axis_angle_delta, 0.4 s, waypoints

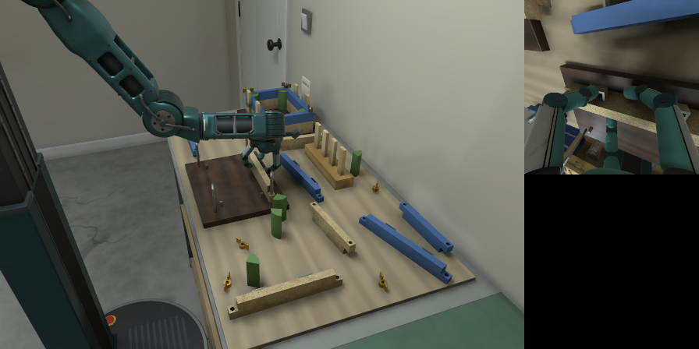R 511 86 67, -11 35 -93, -48 -84 -25, 44, tips 0 -31 153, 26 15 153, -26 15 153. Base. Camera 216 -878 709, 25 79 -56, 95 -31 -2

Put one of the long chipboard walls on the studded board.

position: 0.0 0.0 2.2; rotation: -0.22 0.46 -0.86 0.6; gripper: 4.6; thumb: 0.0 0.0 0.0; index: 0.0 0.0 0.0; middle: 0.0 0.0 0.0
base: 0.0 0.0 0.0
